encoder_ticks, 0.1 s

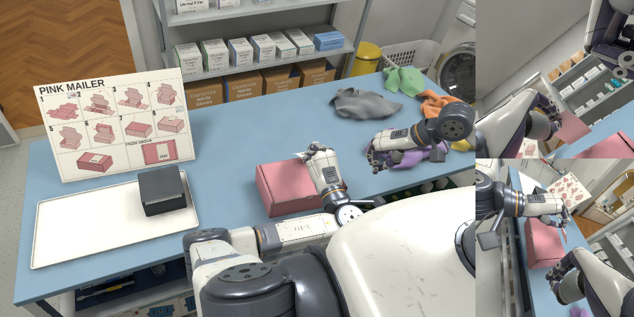R joints 33 66 -44 119 75 -56 -11, 462 -235 155, 0 0 -100, 61 79 0, 0, tips 14 43 119, 25 49 125, 4 49 125, -10 43 55, -22 42 50. L joints 40 8 -90 96 -59 -91 91, 529 -73 176, 88 4 -47, -47 -2 -88, 0, tips 15 -41 124, 24 -53 125, 7 -53 125, -10 -43 56, -22 -42 51. Torso joints 822. Base. Camera -34 267 833, 66 -15 -74, -21 -98 1
2425,2804,1548,3398,2904,1414,1924,0,14,43,119,25,49,125,4,49,125,-10,43,55,-22,42,50,2499,2137,1025,3137,1376,1009,3088,0,15,-41,124,24,-53,125,7,-53,125,-10,-43,56,-22,-42,51,822,0,0,2048

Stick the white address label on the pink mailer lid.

2425,2804,1548,3398,2904,1415,1924,0,14,36,121,25,51,126,5,51,126,-10,42,57,-21,41,52,2499,2132,1026,3132,1376,1011,3088,1,16,-47,122,23,-49,123,6,-49,123,-10,-43,55,-21,-42,51,822,0,0,2048
